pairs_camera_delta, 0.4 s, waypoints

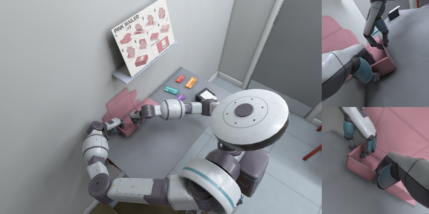R -180 125 1545, 5 61 79, -79 -47 41, 0, tips 22 48 152, 28 65 154, 6 65 154. L -309 169 1531, 15 47 87, -56 76 -32, 17, tips 22 -42 152, 30 -78 153, 6 -81 153. Base. Camera 2212, -5 -59 -81

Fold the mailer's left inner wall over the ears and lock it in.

R: position x=+1 y=-1 z=+2 rotation rx=+0.0 ry=+0.2 rz=-0.1 thumb thumb_x=+3 thumb_y=+30 thumb_z=-14 index index_x=+0 index_y=-16 index_z=-7 middle middle_x=+0 middle_y=-6 middle_z=-3 | L: position x=+2 y=+4 z=+7 rotation rx=-20.1 ry=-10.3 rz=+9.0 grip=-12 thumb thumb_x=+3 thumb_y=-23 thumb_z=-9 index index_x=+0 index_y=+13 index_z=-4 middle middle_x=+0 middle_y=+7 middle_z=-2 | base forward=+0 left=+0 turn_left=+0.0
